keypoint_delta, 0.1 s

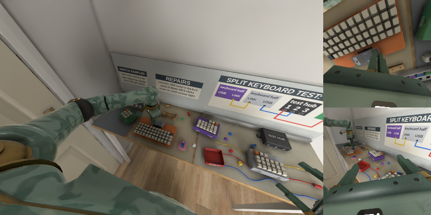R 452 432 79, -48 9 87, 84 -24 48, 110. L -55 546 404, -1 100 0, -55 -1 84, 5. Base. Head 21 47. Camera 597, 0 73 68, 100 0 0

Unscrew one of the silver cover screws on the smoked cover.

R500500500 L500500501496501488504501510 E500500
